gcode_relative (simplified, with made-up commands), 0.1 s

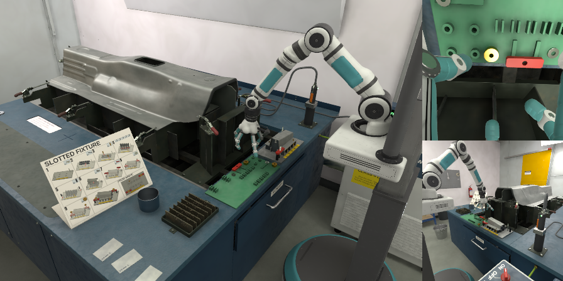R 589 107 133, 10 2 -99, 77 63 9, 81, tips 0 -49 147, 110 -36 132, 28 39 147, -29 39 147, -113 -36 129. Base. Camera -166 1357 996, 54 -68 -50, -78 -62 0

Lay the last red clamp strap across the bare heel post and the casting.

G91 G1 X1.2 Y9.9 Z-4.4 A-0.8 B1.1 C6.6 S81.9
